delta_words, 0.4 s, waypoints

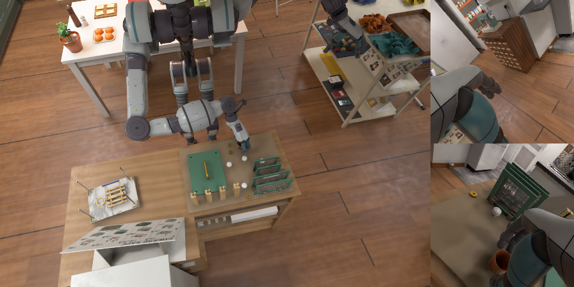R 93 1166 700, 0 100 -1, 43 0 -90, 51, tips 22 22 153, 34 94 155, 9 94 154. L 573 801 979, 1 100 0, -96 1 27, 119, tips 22 14 152, 30 -130 154, 6 -130 154. Base. Camera 1210, -3 86 52, 100 4 0

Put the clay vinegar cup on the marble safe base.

R right 0 close 11t500505500i500494500m500494500 L right 0
